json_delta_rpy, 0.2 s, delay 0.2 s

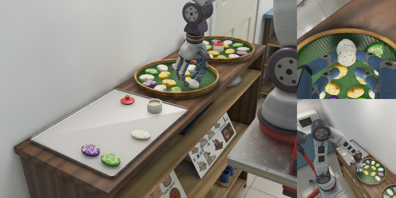R 640 -76 46, 12 -7 -99, 50 87 0, 31, tips 18 -23 146, 18 24 146, -18 22 146, -18 -22 146. Camera 139 914 544, 50 -73 -46, -83 -56 -3

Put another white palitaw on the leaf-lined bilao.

{"arm": {"position": {"x": -1.0, "y": 0.0, "z": -5.1}, "grip": 0.22}}
